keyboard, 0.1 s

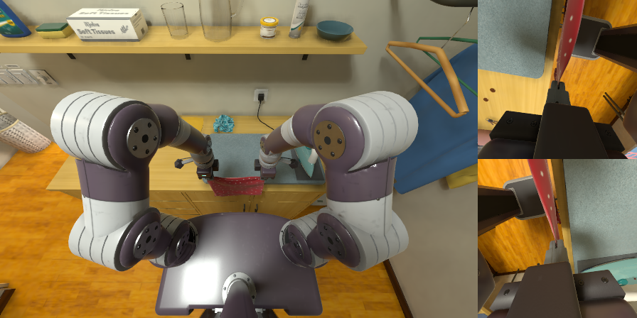R 105 602 298, 1 100 0, 0 0 100, 3. L -121 602 297, 0 100 0, 0 0 -100, 2. Base. Head 0 57. Camera 1678, 0 84 54, 100 0 0

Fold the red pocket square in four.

R> f7 w4 x1 L> f8 w4
